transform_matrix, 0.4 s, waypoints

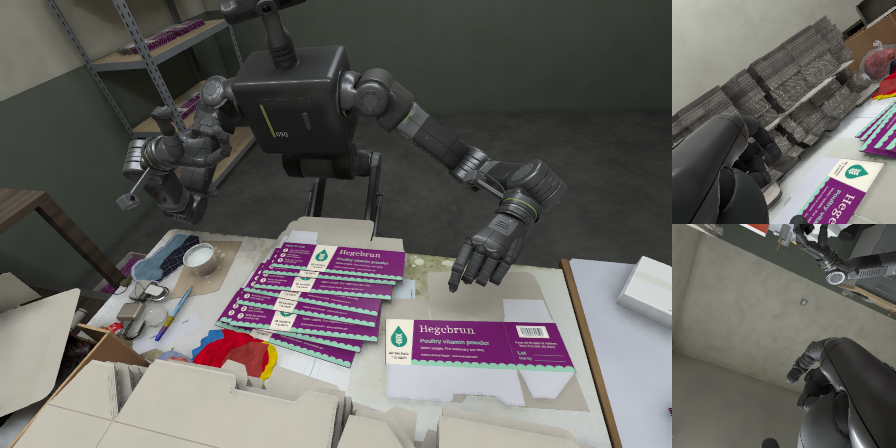R 500 35 396, 21 52 83, -17 85 -50, 37, tips 15 11 116, 15 83 116, 7 43 74, -10 40 66, -21 39 59. L 517 445 100, 49 -32 -81, -72 38 -59, 39, tips 15 -10 115, 15 -84 117, 6 -44 75, -10 -40 66, -22 -39 60. Camera 880 389 580, -68 -28 -67, -26 96 -14
right matrix: 0.962 -0.167 0.214 0.500 0.032 0.853 0.522 0.035 -0.270 -0.495 0.826 0.396; gripper: 0.037; thumb: 0.015 0.011 0.116; index: 0.015 0.083 0.116; middle: 0.007 0.043 0.074; ring: -0.010 0.040 0.066; little: -0.021 0.039 0.059
left matrix: -0.493 -0.716 0.495 0.517 -0.869 0.375 -0.323 0.445 0.045 -0.589 -0.807 0.100; gripper: 0.039; thumb: 0.015 -0.010 0.115; index: 0.015 -0.084 0.117; middle: 0.006 -0.044 0.075; ring: -0.010 -0.040 0.066; little: -0.022 -0.039 0.060

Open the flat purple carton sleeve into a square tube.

right matrix: 0.670 -0.510 0.540 0.531 0.287 0.848 0.445 0.075 -0.685 -0.143 0.714 0.396; gripper: 0.040; thumb: 0.015 0.009 0.116; index: 0.015 0.085 0.116; little: -0.021 0.039 0.060
left matrix: -0.513 -0.704 0.491 0.528 -0.858 0.420 -0.295 0.450 0.001 -0.573 -0.820 0.054; thumb: 0.015 -0.009 0.115; index: 0.014 -0.084 0.117; little: -0.021 -0.039 0.060
